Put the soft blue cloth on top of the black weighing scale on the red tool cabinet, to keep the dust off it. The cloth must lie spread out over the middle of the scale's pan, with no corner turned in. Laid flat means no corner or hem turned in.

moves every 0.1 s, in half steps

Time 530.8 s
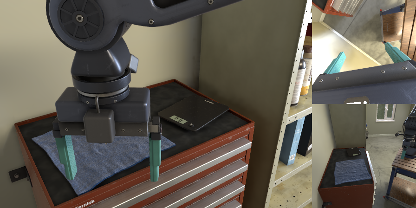C528 R480571336500600500600500494110e601482320

hold
R501502508
R503504521
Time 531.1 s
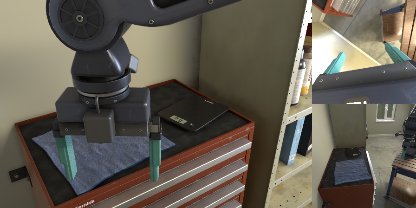C528 R480571336500600500600500494110e601482320

R506510545
R511516570500500500492
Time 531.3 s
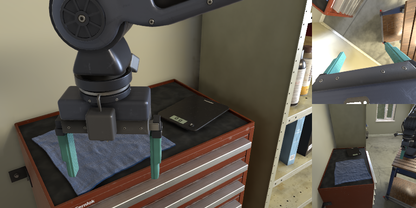C528 R481571339500600500600500494110e601482321

R513522595
R516526617500502500490
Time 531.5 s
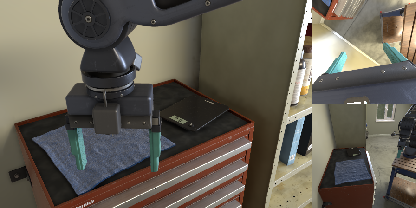C528 R481572343500600500600500494102e601482322

R518530629
R520532636500502500487
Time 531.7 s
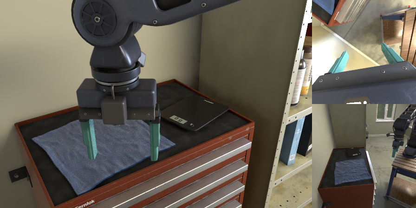C528 R483575355500600500600500494092e600483325

R519532638
R519532638500500500487
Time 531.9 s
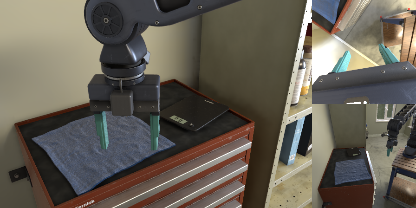C528 R484578366500600500600500493079e599484329

R519530638
R520532636500502500488
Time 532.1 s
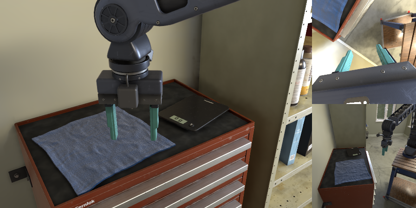C528 R485580377500600499600500493066e597485332

R522532637
R522532637502502501490e474522546
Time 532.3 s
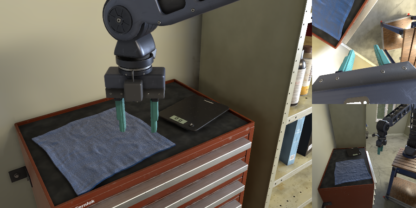C528 R487582387500600499600500493054e595486336

R519532638
R519530635502502501492
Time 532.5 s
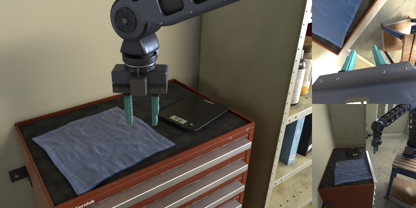C528 R489585398500600500600500492044e593488340

R519532638
R520530636
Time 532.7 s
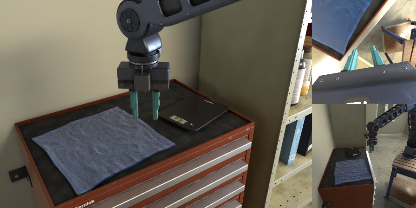C528 R490587409500600500600500492036e591490344

R520532639
R520532639
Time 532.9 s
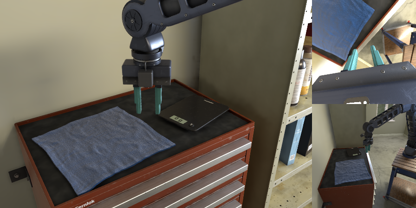C528 R491590419500600500600500492036e588493349

R518532632
R518530621
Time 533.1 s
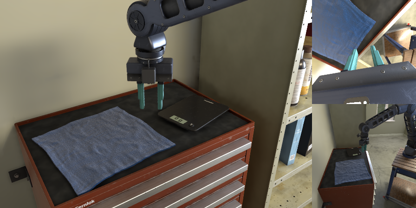C528 R493593430500600500600500492036e586496355

R515524600
R512518579
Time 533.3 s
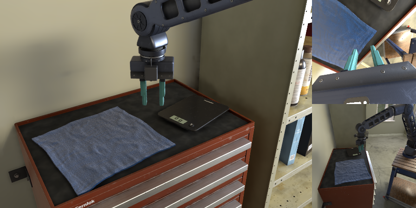C528 R494595439500600500600500492036e584499360

R507510551
R505506528
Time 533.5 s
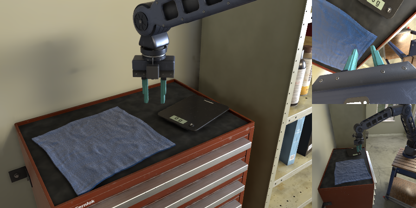C528 R495596444500600500600500492036e584501363

hold
hold
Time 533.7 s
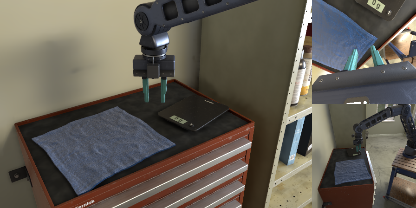C528 R495596445500600500600500492036e583502364

R500500500
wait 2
R501506498500502500500
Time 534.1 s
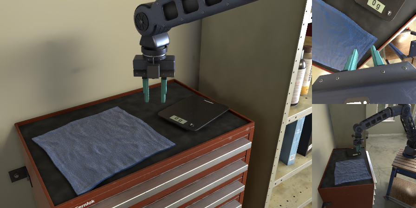C528 R495596445500600500600500492036e583502364

R505518494
R509542489
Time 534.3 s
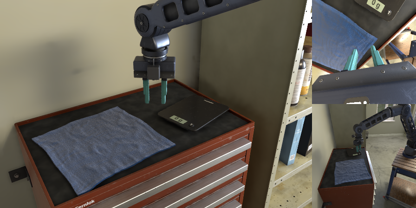C528 R495598445500600500600500491036e583502364

R513568482
R517594477
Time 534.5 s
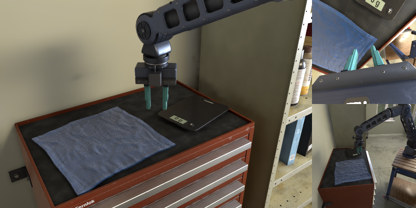C528 R496603444500600500600500491036e583502364

R519614474500502500500
R520620477
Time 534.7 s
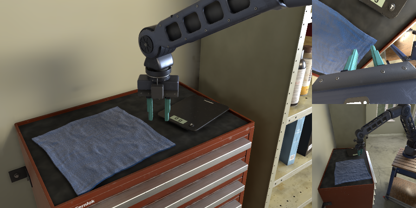C528 R498612442500600500600500490036e583502364

R516616482
R510598488
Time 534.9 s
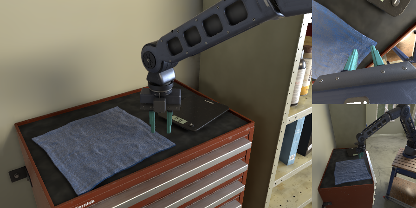C528 R499621440500600500599500490036e581504365

R507576492
R504554495
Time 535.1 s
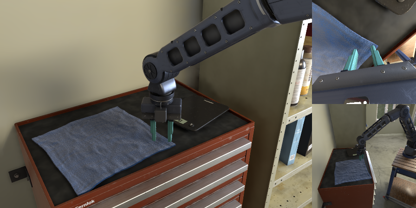C528 R500627440500600500599500490036e580505366

R501538498
R500524500
